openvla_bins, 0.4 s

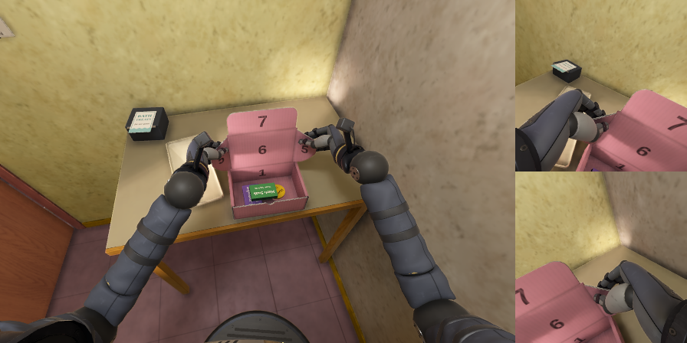R 132 -90 665, -73 0 68, 49 -70 53, 0, tips 15 40 124, 19 52 125, 5 51 125, -12 51 122, -28 52 109. L -97 -62 644, 59 -15 80, 72 55 -43, 0, tips 15 -40 124, 21 -52 126, 3 -52 124, -13 -51 122, -28 -50 109. Base. Head 3 52. Camera 1443, 0 -61 -79

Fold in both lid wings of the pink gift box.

125 130 126 129 162 174 0 128 128 128 128 128 128 128 128 128 128 128 128 128 128 128 133 131 127 127 91 82 0 128 128 128 128 128 128 128 128 128 128 128 128 128 128 128 128 128 128 128 128
